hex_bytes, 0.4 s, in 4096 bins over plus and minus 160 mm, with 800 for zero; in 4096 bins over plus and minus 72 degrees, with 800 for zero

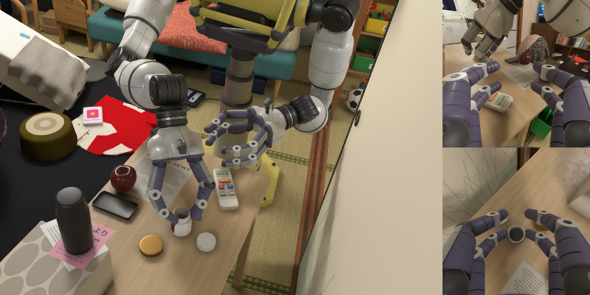R -20 895 753, 19 77 -61, -95 0 -30, 38, tips 29 -31 235, 29 33 235, -29 35 235, -29 -35 235. L 77 877 1028, -86 14 -50, -50 -2 86, 80, tips 29 53 234, 29 -53 235, -29 -53 235, -29 53 235. Camera 986, 6 65 76, 100 -9 0

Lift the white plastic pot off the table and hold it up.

8218017D9800800800D348007FD7FF8007F07FE8007E27FA80082E8028008008008008008009A9800800800800800800800800800800800800
